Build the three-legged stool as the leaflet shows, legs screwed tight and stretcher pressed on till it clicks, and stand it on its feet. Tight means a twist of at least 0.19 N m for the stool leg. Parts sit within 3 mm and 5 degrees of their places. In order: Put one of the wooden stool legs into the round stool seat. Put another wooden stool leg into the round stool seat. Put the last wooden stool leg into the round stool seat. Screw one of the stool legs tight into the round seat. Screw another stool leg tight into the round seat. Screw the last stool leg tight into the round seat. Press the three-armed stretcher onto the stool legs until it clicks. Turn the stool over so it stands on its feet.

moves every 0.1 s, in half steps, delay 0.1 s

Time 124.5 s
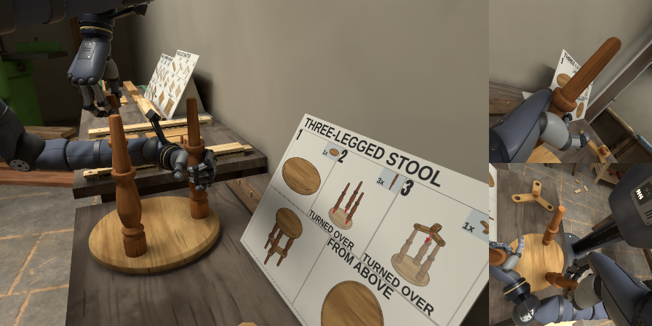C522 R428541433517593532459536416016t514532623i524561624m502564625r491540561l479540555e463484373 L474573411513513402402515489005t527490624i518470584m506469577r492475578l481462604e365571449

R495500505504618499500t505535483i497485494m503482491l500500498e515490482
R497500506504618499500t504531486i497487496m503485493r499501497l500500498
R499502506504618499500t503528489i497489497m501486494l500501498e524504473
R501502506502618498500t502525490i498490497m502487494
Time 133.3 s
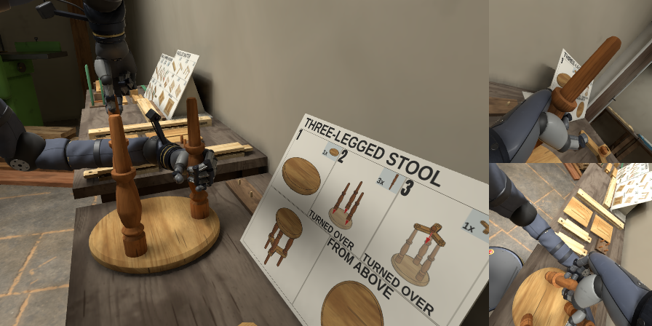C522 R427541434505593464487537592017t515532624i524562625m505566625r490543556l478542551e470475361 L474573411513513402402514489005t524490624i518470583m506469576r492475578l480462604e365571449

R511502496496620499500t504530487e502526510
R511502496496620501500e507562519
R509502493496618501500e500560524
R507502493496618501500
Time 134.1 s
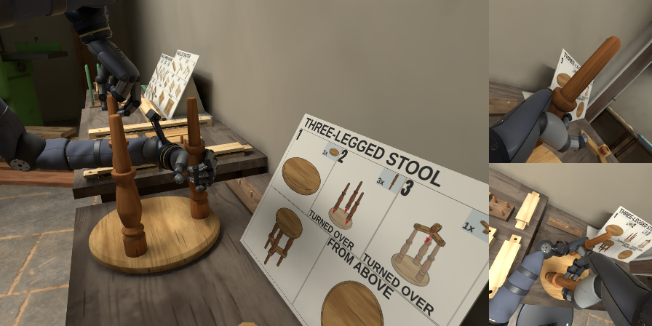C522 R428541434464593503593536495017t515532624i524562624m505565625r490543556l478542551e467482367 L474573411513513402402514489005t524490624i518470583m506469576r492475578l480462604e366571449

R503500496498544502500
hold
hold
R505500497501494504500t502522492i498491497m501487495
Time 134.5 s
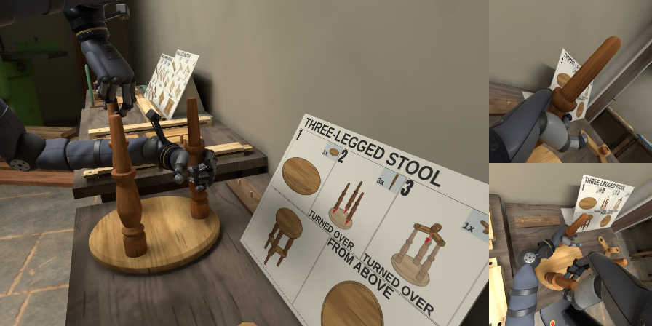C522 R428541434469593517583536457017t514532624i524562624m505565625r490543556l478542551e465481370 L474573411513513402402514489005t524490624i518470583m506469576r492475578l480462604e366571449

R502500498501482504500t501508498i499497499m500496498 L502508500
R504500503499442504500t500499500i500501500m500501500
R503500505499404504500t499498500i500502500m500503500
R501500506501386504500t499497500i500503500m500505501e522502475
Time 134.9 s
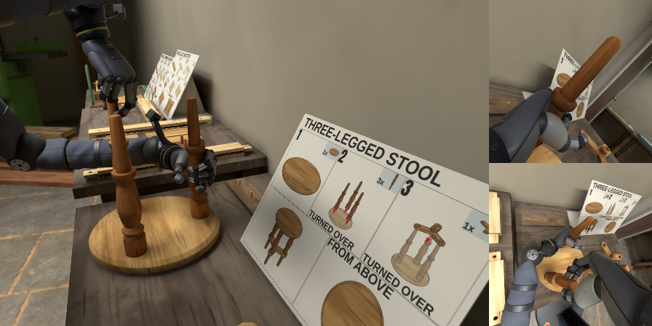C522 R428541434465593510589536474019t516530624i524563625m505565625r490543556l478542551e466482369 L474573411513513402402514489005t524490624i518470583m506469576r492475578l480462604e365571449

R501502506502380502500t499497499i500504500m500505500
R499502506500380500500t499493500i500507500m500505500r500498504l500499504
R497500506500382502500t500494500i500505501m501502500r500499504l500499503
R495500505502384502500i500504501r500498507l501498506e517516482
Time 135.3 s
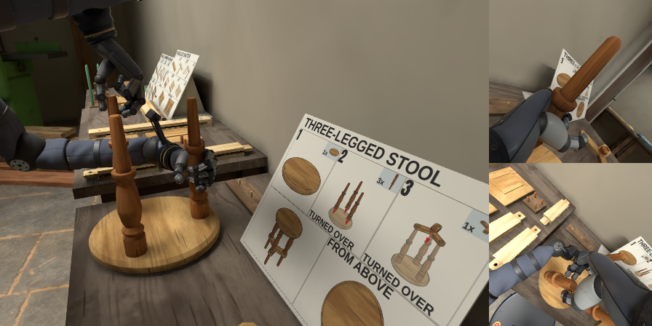C522 R428541434469593479578537551028t515526624i524568625m505570625r490542556l478541551e470483364 L474573411513513402402514489005t524490624i518470583m506469576r492475578l480462604e365571449

R495500503502384500500m501500500l500499503
R496502501502384500500r500500504l500500503
R496502501500384502500r500500502l500500502
R496500499500384500500r500500502
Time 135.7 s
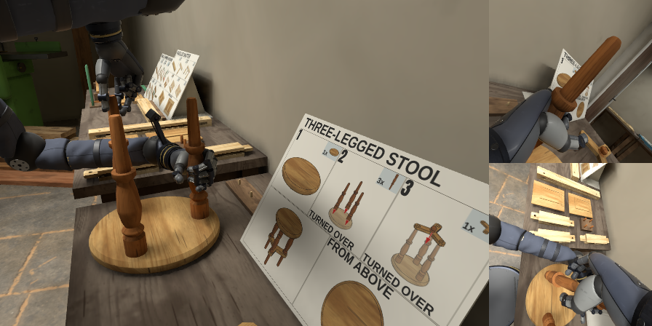C522 R428541434496593463510538592035t515522624i524571626m506571625r490540563l478540557e472488362 L474573411513513402402514489005t524490624i518470583m506469576r492475578l480462604e365571449

R494500497502382500500r500500502e494516511
R497502495500382500500r500500502l501500501e490496513
R499500496500384500500
R501500494500384500500e485512522
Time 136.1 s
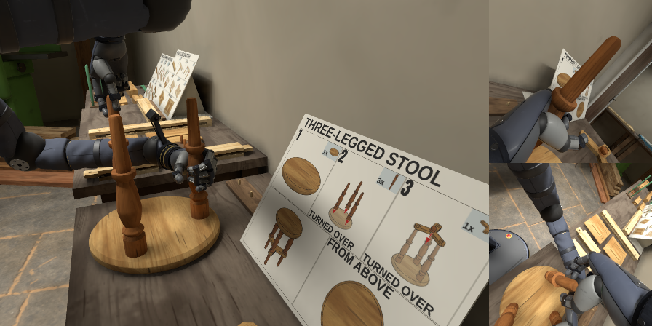C522 R427541434526593473436538567035t515521624i524571626m506571625r490541566l478540558e471492364 L474573411513513402402514489005t524490624i518470583m506469576r492475578l480462604e365571449

R501500494500384502500e483490520
R501502494500384502500
R505500495500384500500e483504520
R505502495500382500500e481484519
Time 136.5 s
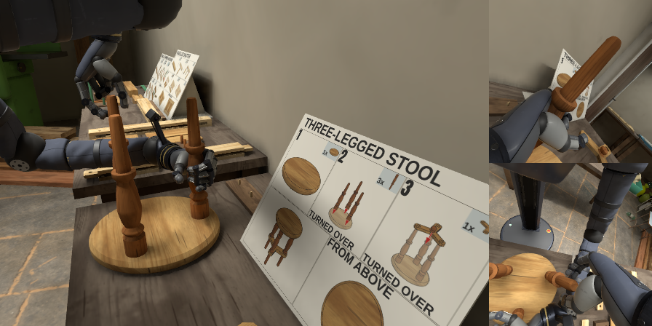C522 R427541434537593503408538494035t515521624i524571626m506571625r490541566l479540559e468492368 L474573411513513402402514489005t524490624i518470583m506469576r492475578l480462604e365571449

R505500495500382500500e481476517
R507500495500384500500
R509500497500384500500e486476510
R508502499500384500500e489466504
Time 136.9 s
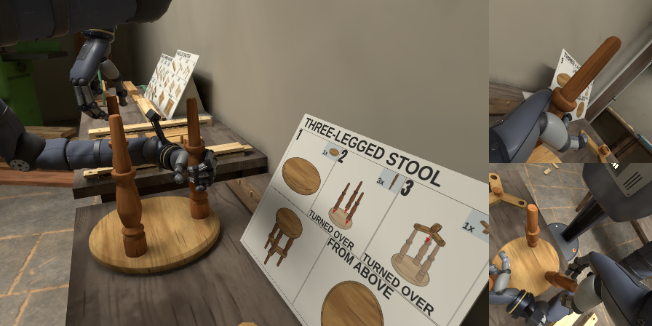C522 R428541433522593531446538425035t515521624i524571626m506571625r490541566l479540559e465490372 L474573411513513402402514489005t524490624i518470583m506469576r492475578l480462604e365571449

R508500499500392500500e493480503
R506502501498432500500
hold
hold
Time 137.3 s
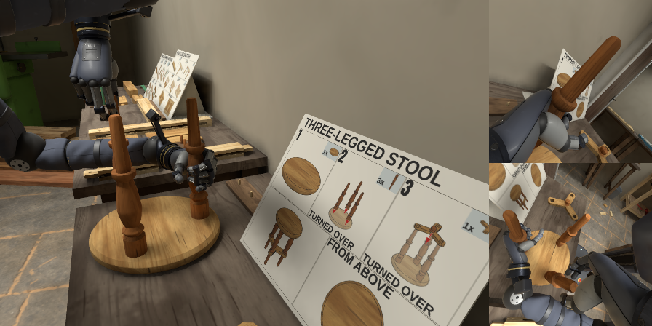C522 R428541433496593537510537408035t515521624i524571626m506571625r490541566l479540559e463485372 L474573411513513402402514489005t524490624i518470583m506469576r492475578l480462604e365571449

R502500500
Rt500504500i500495500m500496500
Rt500510500i500494500
Rm500496500
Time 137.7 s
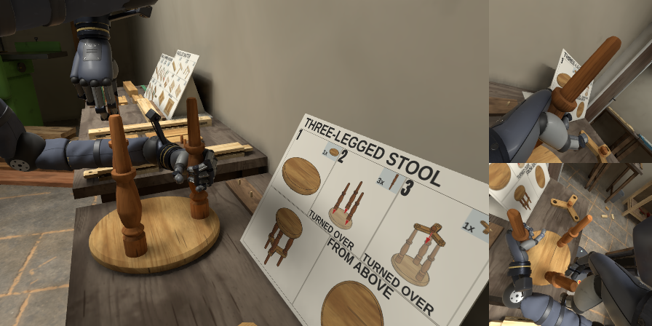C522 R428541433496593537511537408031t515523624i524569626m506570625r490541566l479540559e463485372 L474573411513513402402514489005t524490624i518470583m506469576r492475578l480462604e365571449

Rt500503500i499494499m500496500
Rt500498500i500496500m500496500
Rm500496500
Rt501508498i499496499m500498499r500500499
Rt502521494i498491497m500492497r500500497l500500498
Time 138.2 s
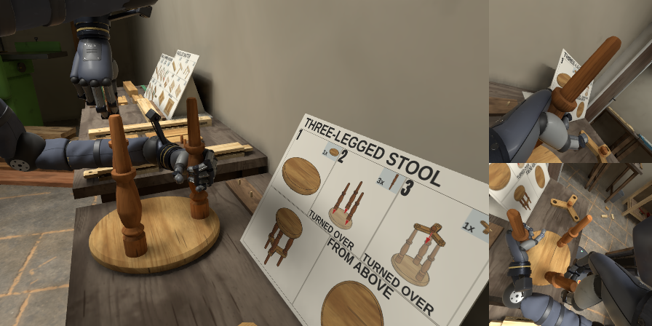C522 R428541433496593537511537408022t515527624i524564626m506565625r490541566l479540559e463485372 L474573411513513402402514489005t524490624i518470583m506469576r492475578l480462604e365571449

R502500502500508500500t502524492i498489496m500491495
R500500502500548500500t503527490i498487495m500487494r500500497l501500497
R498500502502592500500t504530488i498485494m499484493r500500497e502500498
R496500501502614500500t506534485i497484494m499481492l501501498
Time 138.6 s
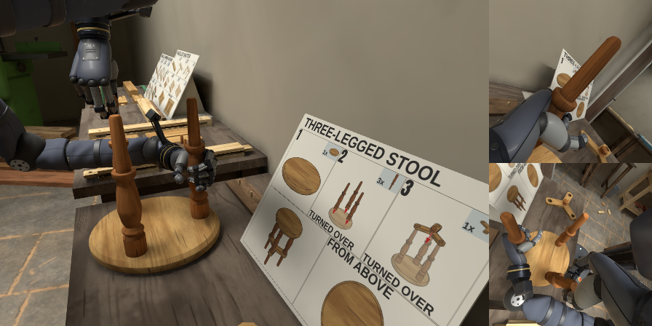C522 R428541433502593537497537407018t513531623i524562625m506566625r490540563l479540557e463486373 L474573411513513402402514489005t524490624i518470583m506469576r492475578l480462604e365571449

R495502503502618500500t507537482i497482493m499479490r500500497l500500498e510498489
R495502505502618500500t508540479i497482492m499477488l500500498
R497502508502618500500t508539480i497482493m499477489r500501497l500500498e515490482
R501502508502616500500t508536482i496485494m498479490r500501497l500501498e518484476
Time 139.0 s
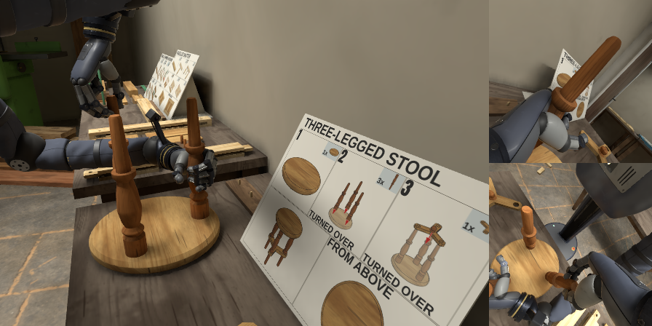C522 R428541433530593522427537442017t513531624i525560624m507566625r490540560l479540554e464485371 L474573411513513402402514489005t524490624i518470583m506469576r492475578l480462604e365571449

R501502508502616498500t508533485i496488495m499481492l500501498e519498479
R503502509503618496500t508529488i496490496m497483493r500501498l500501498e522500473
R505502509503618496500t508526490i497490497r500501498e516480474
R507502509501614496500t507524491i497490497l500501499e513484478
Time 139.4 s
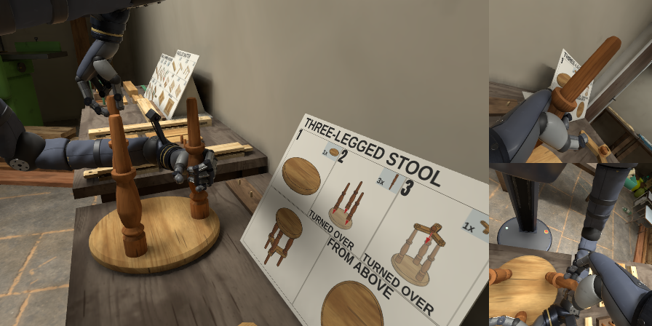C522 R427541433536593491409537520017t513532624i524561624m506567625r490541557l478541552e468484367 L474573411513513402402514489005t524490624i518470583m506469576r492475578l480462604e365571449

R509502507500614498500t506523491i498490497m500485494r500501499e511486481
R509502505500614498500m500486494e505468483
R512502504500616498500t503523491e496452485
R512502502498618498500t503525490i498489496m500485493e487448492
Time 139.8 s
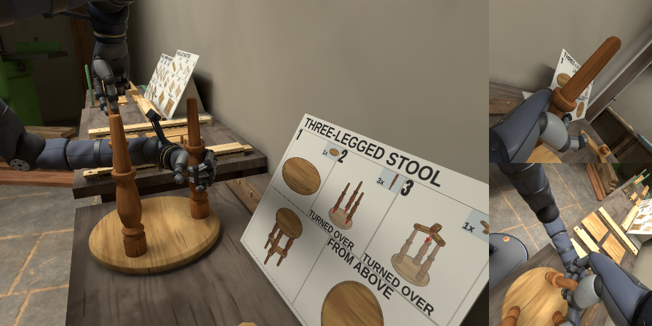C522 R427541434517593467456537582017t516531624i524562625m505566625r490542556l478542551e471480362 L474573411513513402402514489005t524490624i518470583m506469576r492475578l480462604e365571449

R512502500498618498500t503527489i498488496e486462500
R510502498496618497500e495498507
R511502496496618499500t503528489m500484493e506546515
R509502495498620500500e506554517
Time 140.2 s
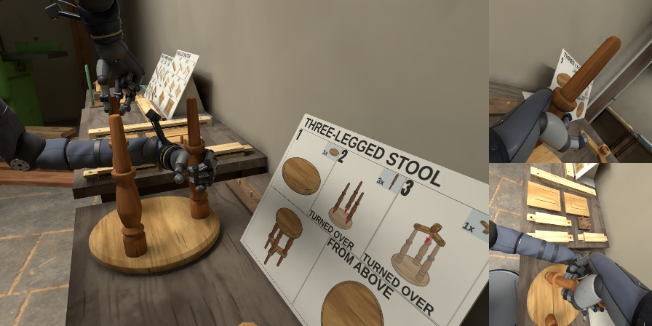C522 R428541434486593466535537586017t516531624i525561625m506566625r490543556l478542551e469474361 L474573411512513402402514489005t524490624i518470583m506469576r492475578l480462604e366570449

R509502493498620500500t503527489i497489496e497546522
R507502493496618501500e488526525
R505502493495618503500t503526489i497490496m499485493e482510526
R503502492498618502500e478492523
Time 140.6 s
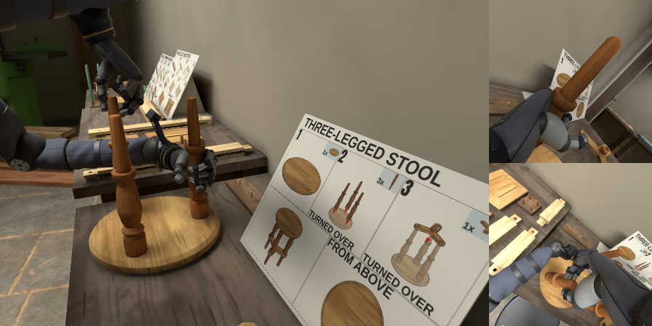C522 R428541434465593490589537527017t515531624i524561624m506566625r490543556l478542551e469483365 L474573411513513402402514489005t524490624i518470583m506469576r492475578l480462604e366571449

R501502492498612502500e479486519
R501500494498572502500t505530487i498489496m499484493e486490512
R503500496500528502500t505532486i498488496m500483492
R502500498t505533485i497487496m500482492
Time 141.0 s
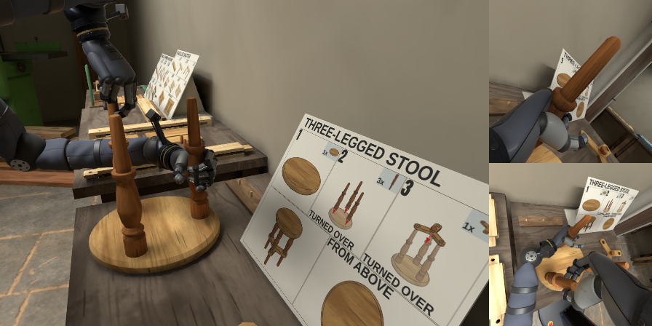C522 R428542434468593517584536459017t515531624i524561624m506565625r490543556l478542551e465481369 L474573411513513402402514489005t524490624i518470583m506469576r492475578l480462604e366571449

hold
Rt503527489i498490496m499486493
R502502500499492504500t501511497i500496499m500494498
R502502500499482504500t500499500i501500500m500501500
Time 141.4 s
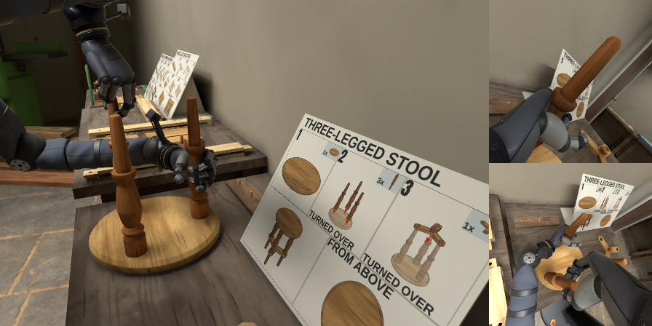C522 R428542434469593517583536456017t515531624i524561625m506565625r490543556l478542551e465481370 L474573411513513402402514489005t524490624i518470583m506469576r492475578l480462604e365571449

R502500502501446504500t500498500i500502500m500502500
R503502505502408502500t500497500i500503500m500504500
R501502506502388502500t499497499i500504499m500505500e519502479
R499500506500382502500t500493500i500508500m500505500r500498503l500499501
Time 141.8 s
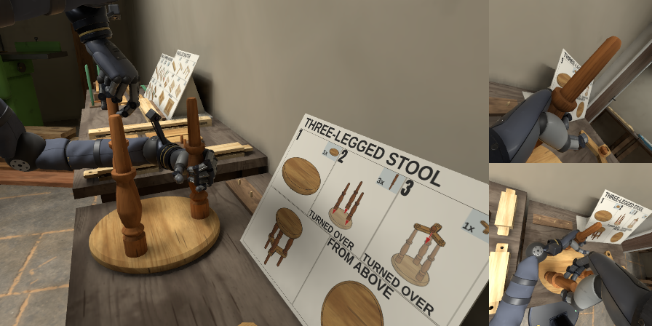C522 R428542434463593503592537491022t515528624i525563625m506567625r490543556l478542551e467482368 L474573411513513402402514489005t524490624i518470583m506469576r492475578l480462604e365571449

R499500506500382500500i499508500r500498506l501498505
R499500506502384500500t500496501i499505501m500502501r500498506l500498504
R497500506502384500500r500500503l501498506e517516482
R495500503500384500500r500500502
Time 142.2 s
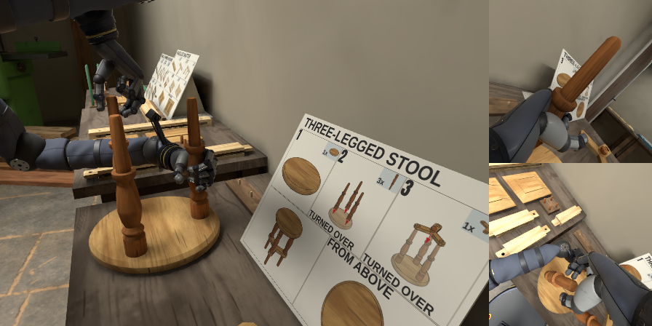C522 R428542434474593473566538565035t515521624i524571625m506572625r490540561l478540555e471484363 L474573411513513402402514489005t524490624i518470583m506469576r492475578l480462604e365571449

R496500501500384500500r500500502l501499504
R496502499500384502500r500499503
R496500499500384500500r500500502e502526502
R496500497502384500500r500500502
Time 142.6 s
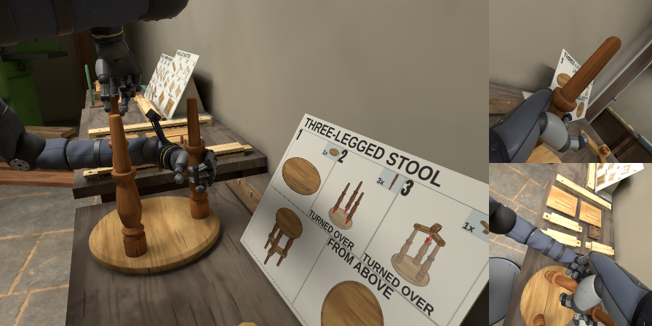C522 R428542434503593462492538592035t515521624i524571625m506572626r490540564l479539559e472490362 L474573411513513402402514489005t524490624i518470583m506469576r492475578l480462604e365571449

R496502497500382500500e493502509
R499502496500384500500
R499500496500384500500e485508520
R501502494500384502500e483494522
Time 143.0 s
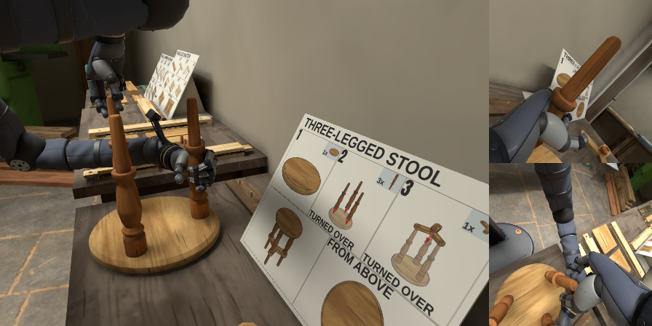C522 R428542434531593479424538553035t515521624i524571625m506572626r490540566l479539559e471492365 L474573411513513402402514489005t524490624i518470583m506469576r492475578l480462604e365571449

R501500494500382500500e480490523
R503500494500382500500
R505502495500384500500e483496518
R507500495500384500500e484476514
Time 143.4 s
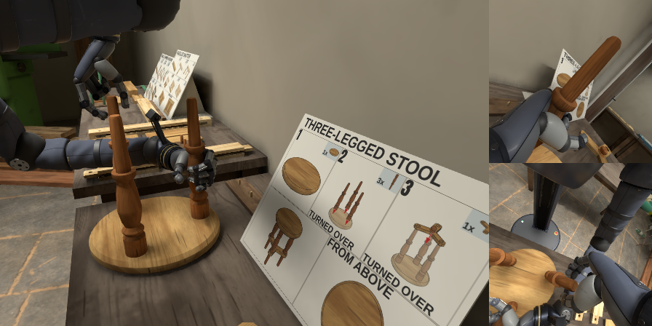C522 R427542434536593510411538475035t515521624i524571625m506572626r490540566l479539559e467492370 L474573411513513402402514489005t524490624i518470583m506469576r492475578l480462604e365570449

R507500495500384500500e483480516
R507500497498384500500e486488512
R508502499500384500500e489474506
R508502499500390500500e494472501
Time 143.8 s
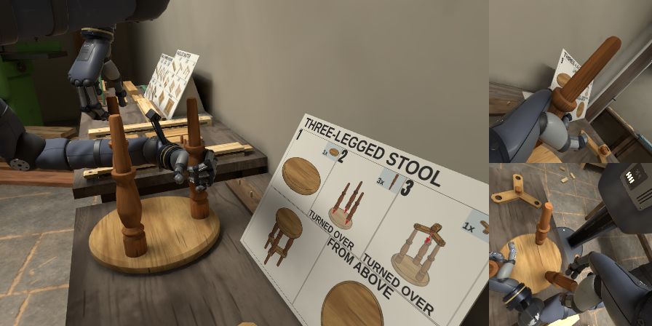C522 R428541433516593534462538415035t515521624i524571625m506572626r490540566l479539559e464489372 L474573411513513402402514489005t524490624i518470583m506469576r492475578l480462604e365571449

R508500499500428500500e498488500
R504500501498472500500e498498502
hold
hold
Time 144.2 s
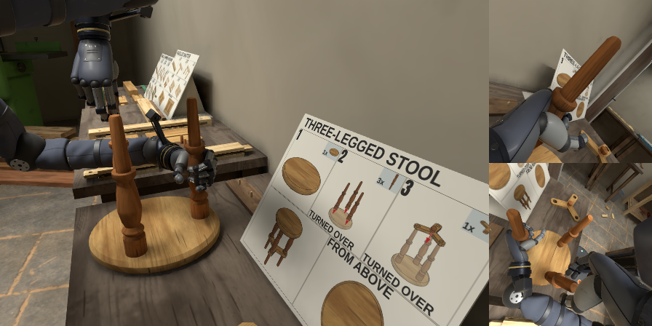C522 R428542433495593537512537408035t515521624i524571625m506572626r490540566l479539559e463485372 L474573411513513402402514489005t524490624i518470583m506469576r492475578l480462604e365571449

Rt500504500i500497500m500496500
Rt500506500i500491500m500494500
Ri500496500
Rt500505500i500495500m500494500
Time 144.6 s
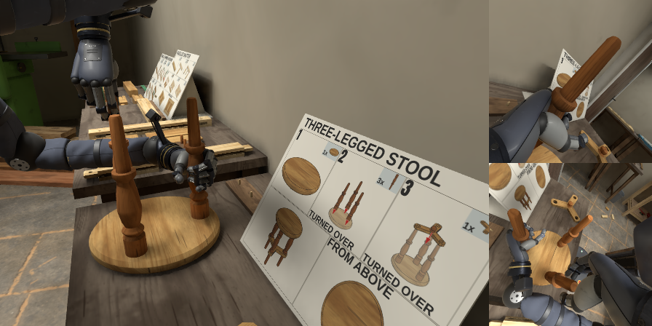C522 R428542433496593537511537408029t515524625i524568625m506569626r490540566l479539559e463485372 L474573411513513402402514489005t524490624i518470583m506469576r492475578l480462604e365570449

Rt500505500i500497500m500495500
Rt500502500i500499500m500499500
Rt501511496i499495498m500494497r500500499l500501499
Rt503529488i498487495m500486493r500500497l500501498
